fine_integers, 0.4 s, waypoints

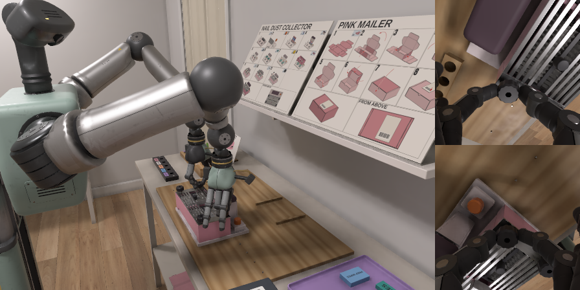R 484 -120 107, 0 1 -100, -70 -71 -1, 21, tips 0 -21 145, 23 79 144, 0 18 147, -23 87 141. L 485 98 107, 1 0 -100, -89 -45 0, 20, tips 0 21 145, 23 -78 145, 0 -17 146, -23 -79 145. Base. Camera 145 -936 614, 35 88 -32, 92 -38 -4
48378,-11999,10727,-29002,11837,-23,2095,0,-2053,14493,2303,7942,14445,0,1812,14663,-2303,8690,14141,48481,9751,10725,-26752,16462,-96,1988,0,2066,14460,2303,-7837,14487,0,-1692,14613,-2303,-7923,14466,0,0,0

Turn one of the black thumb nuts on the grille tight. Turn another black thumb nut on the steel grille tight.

48334,-11948,10756,-29256,11181,-14,1952,0,-2106,14423,2303,8016,14447,0,1746,14678,-2303,8664,14095,48470,9794,10755,-27114,15858,-86,675,0,2170,14463,2303,-7873,14494,0,-1801,14621,-2303,-7978,14488,4,4,1
